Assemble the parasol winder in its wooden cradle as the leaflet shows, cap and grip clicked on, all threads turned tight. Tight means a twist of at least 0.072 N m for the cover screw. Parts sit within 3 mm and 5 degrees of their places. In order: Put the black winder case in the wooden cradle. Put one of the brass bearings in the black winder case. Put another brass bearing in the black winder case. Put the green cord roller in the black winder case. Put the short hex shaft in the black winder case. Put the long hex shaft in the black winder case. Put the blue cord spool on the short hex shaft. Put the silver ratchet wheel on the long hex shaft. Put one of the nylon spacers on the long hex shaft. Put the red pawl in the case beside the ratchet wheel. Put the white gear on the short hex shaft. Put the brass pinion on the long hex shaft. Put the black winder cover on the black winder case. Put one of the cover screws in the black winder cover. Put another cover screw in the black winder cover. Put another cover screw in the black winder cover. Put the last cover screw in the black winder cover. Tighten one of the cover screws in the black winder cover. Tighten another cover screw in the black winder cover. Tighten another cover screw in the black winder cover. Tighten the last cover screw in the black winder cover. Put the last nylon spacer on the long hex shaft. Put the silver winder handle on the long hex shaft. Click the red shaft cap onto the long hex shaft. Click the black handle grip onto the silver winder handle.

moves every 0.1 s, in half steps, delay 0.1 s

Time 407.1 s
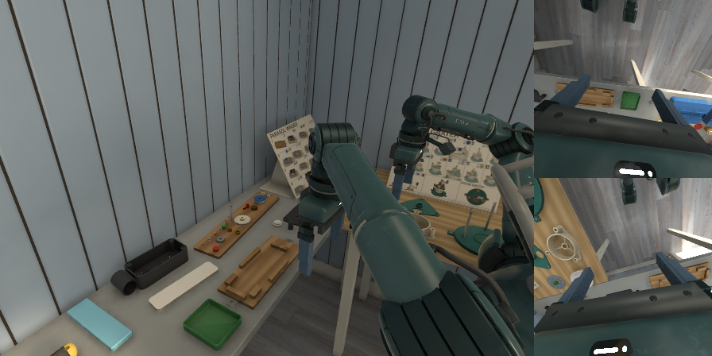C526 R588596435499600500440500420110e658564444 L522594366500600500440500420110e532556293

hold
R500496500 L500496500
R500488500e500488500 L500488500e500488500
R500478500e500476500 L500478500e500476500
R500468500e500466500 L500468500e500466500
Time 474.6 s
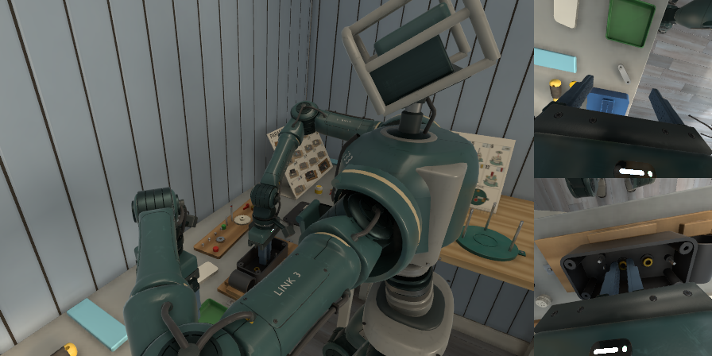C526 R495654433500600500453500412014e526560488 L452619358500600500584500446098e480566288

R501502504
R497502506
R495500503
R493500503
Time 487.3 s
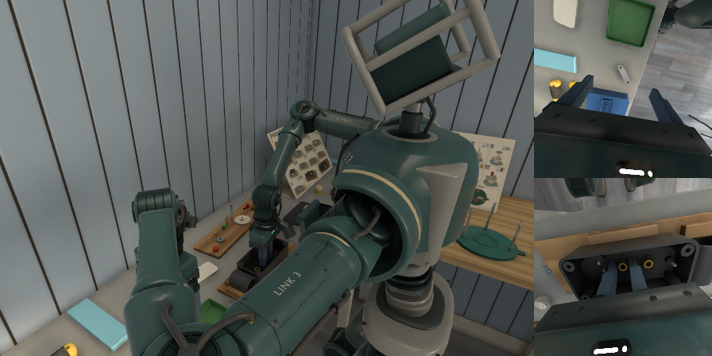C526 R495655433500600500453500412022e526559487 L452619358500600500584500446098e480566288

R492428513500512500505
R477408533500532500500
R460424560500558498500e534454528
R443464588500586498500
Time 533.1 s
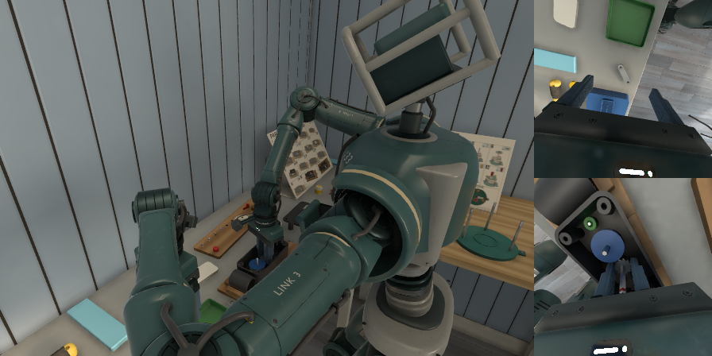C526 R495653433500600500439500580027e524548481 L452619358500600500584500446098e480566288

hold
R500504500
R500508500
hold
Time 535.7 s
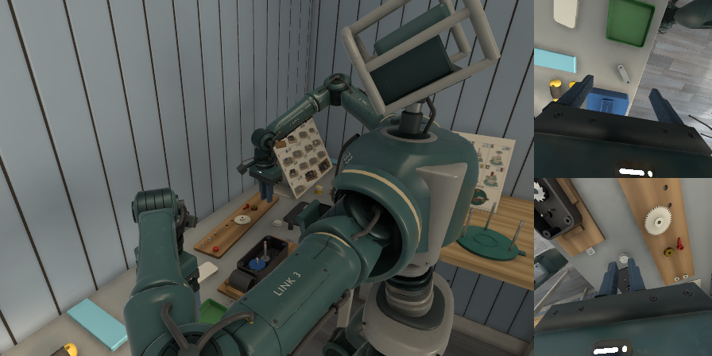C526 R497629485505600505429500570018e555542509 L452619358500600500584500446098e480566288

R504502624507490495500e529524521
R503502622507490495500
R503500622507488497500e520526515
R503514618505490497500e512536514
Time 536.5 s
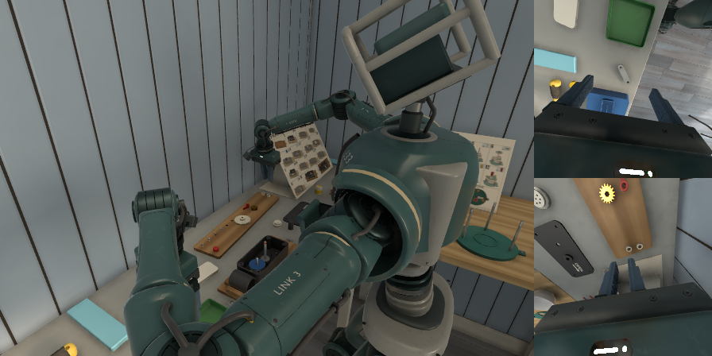C526 R498636534511599513420500560018e563557517 L452619358500600500584500446098e480566288

R500558512
R498534502
R498514500
hold
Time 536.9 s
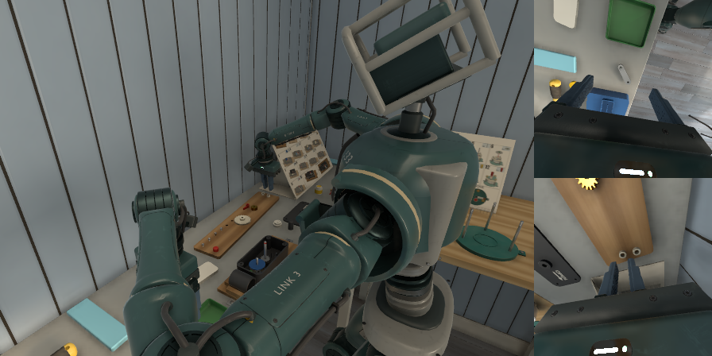C526 R499648539510599514419500559018e560564517 L452619358500600500584500446098e480566288

hold
R500512498
R500522500
R500530500
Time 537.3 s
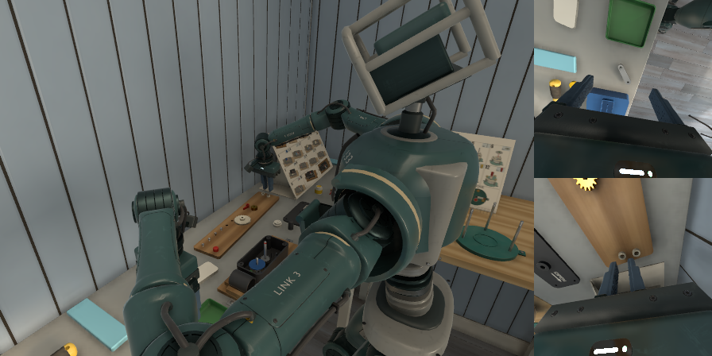C526 R499649539510599514419500559018e560565516 L452619358500600500584500446098e480566288

R500528500
R500524498
R500518500
R500510500500498500500
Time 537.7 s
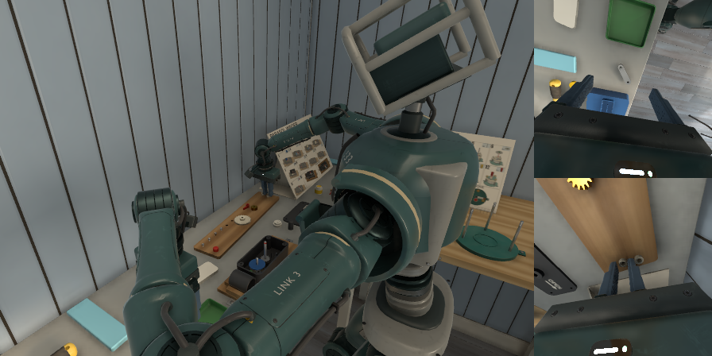C526 R499655539510599514419500559018e559568516 L452619358500600500584500446098e480566288

hold
hold
R500500500500500500482
R500500500
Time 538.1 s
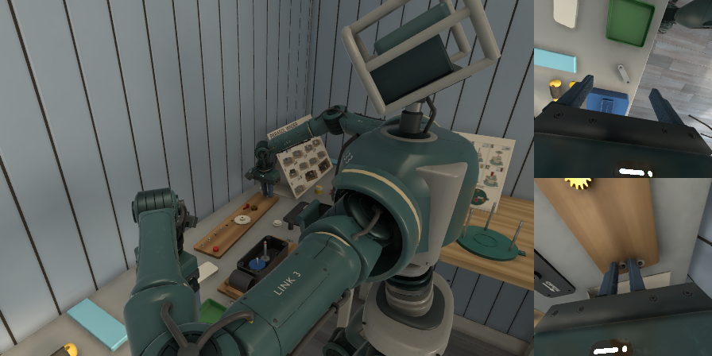C526 R499656539510599514419500558018e558569516 L452619358500600500584500446098e480566288

hold
hold
hold
hold
R500472500
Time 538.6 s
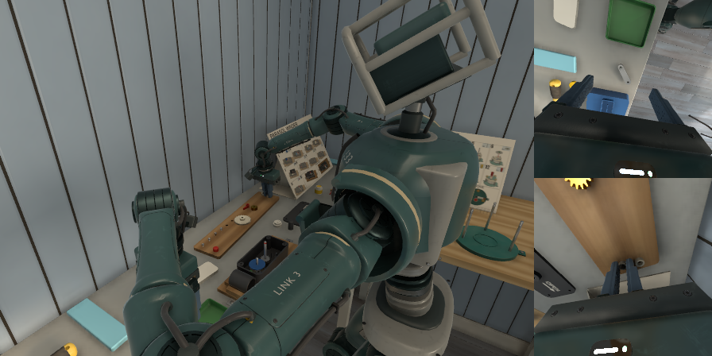C526 R499656539510599514419500558013e558569516 L452619358500600500584500446098e480566288

R499440496
R499408484
R499396467e518438503
R497402441e514438498
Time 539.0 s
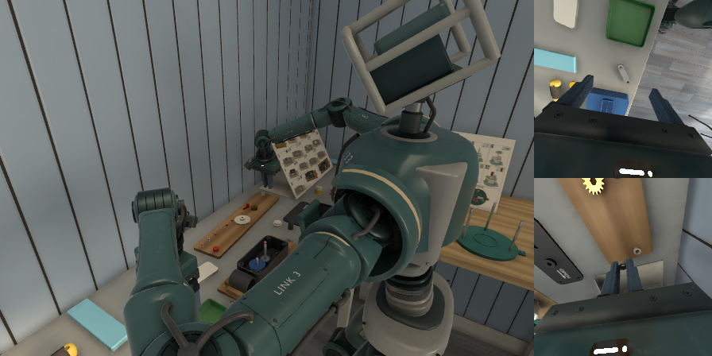C526 R498642536510599514419500558013e561563517 L452619358500600500584500446098e480566288

R497420416e511450496
R496446396500498500500e501460492
R496470384e488468488
R497488378
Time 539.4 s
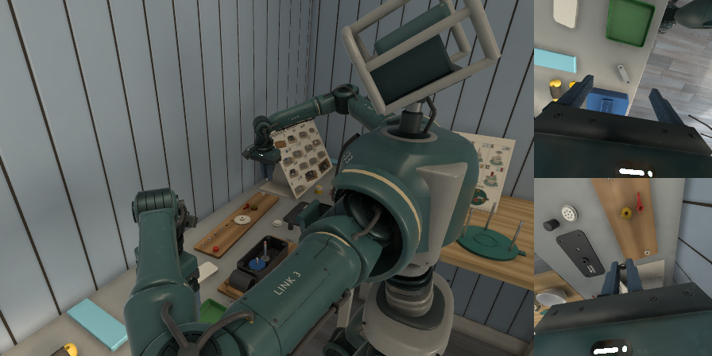C526 R498627517509598515418499557013e564551516 L452619358500600500584500446098e480566288

R496496376498498500500
R496500374
R496502376
R495502378498498500500e445486463
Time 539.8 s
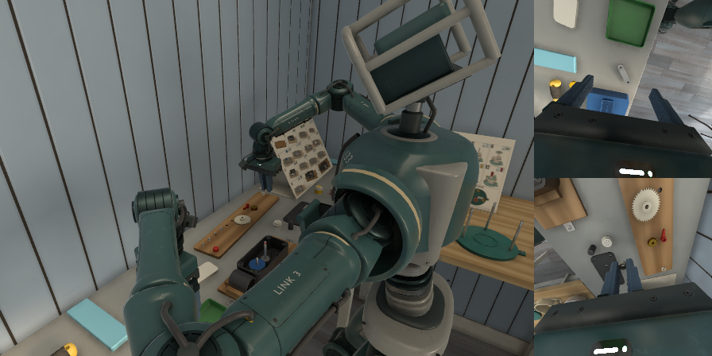C526 R497626490509598515417500556013e557547512 L452619358500600500584500446098e480566288

R496500376
R498498376500498500500
R498500376
R498500376
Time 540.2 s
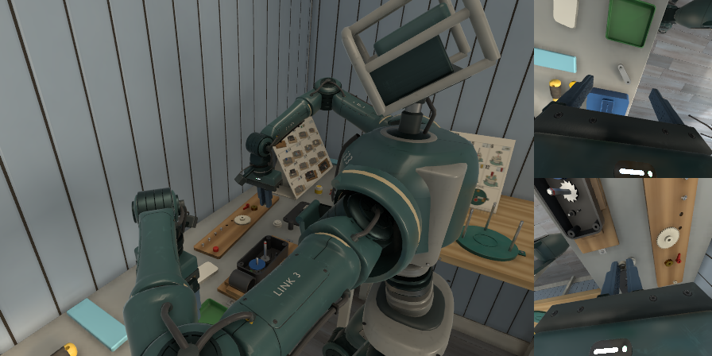C526 R496626464509598515417499555013e545545503 L452619358500600500584500446098e480566288

R495500378498498500500
R496506388
R497512404e452504435
R499522441
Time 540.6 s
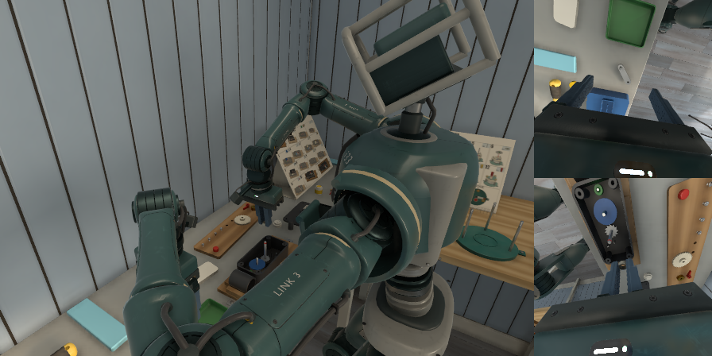C526 R495627439510598515416500554013e531545489 L452619358500600500584500446098e480566288

R498530473
R499524494
R500508500500498500500
hold
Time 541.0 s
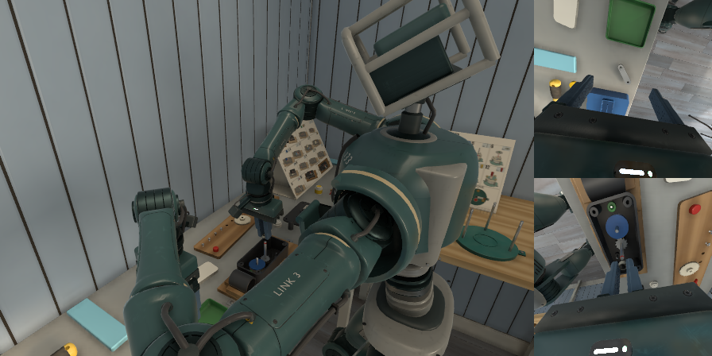C526 R495632433509599514416500554013e526547483 L452619358500600500584500446098e480566288

hold
R500508500
R500516500
R500516500
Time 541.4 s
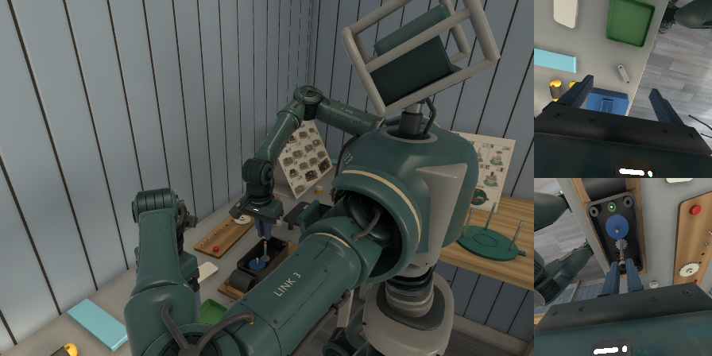C526 R495633433509598515416500554013e526548483 L452619358500600500584500446098e480566288

R500514500
R500514500
R500514500
R500512500
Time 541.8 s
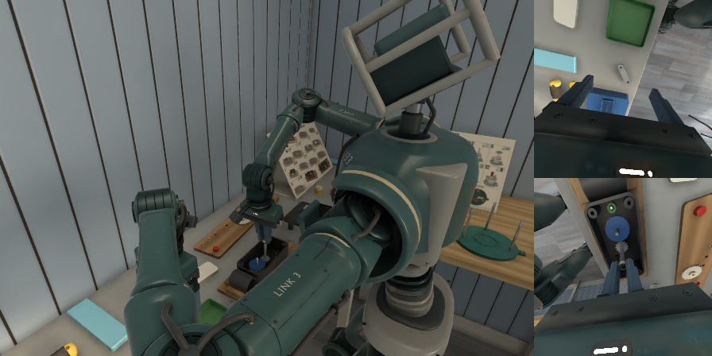C526 R495636433509598515416500554013e525550483 L452619358500600500584500446098e480566288

R500508500
R500504500
hold
hold
R500518500
